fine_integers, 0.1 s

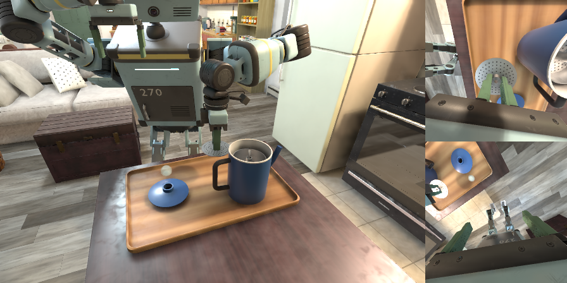R 363 -43 1246, 0 0 -100, 0 -100 0, 110. L 472 230 1004, 1 0 -100, 99 10 1, 19. Base. Camera 1040 225 1358, -85 -1 -52, -1 100 0
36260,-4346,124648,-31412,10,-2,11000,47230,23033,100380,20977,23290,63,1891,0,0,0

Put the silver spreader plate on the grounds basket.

36252,-4346,124673,-31412,8,-8,11000,47852,23564,105280,19357,24768,-67,114,-14,-26,1
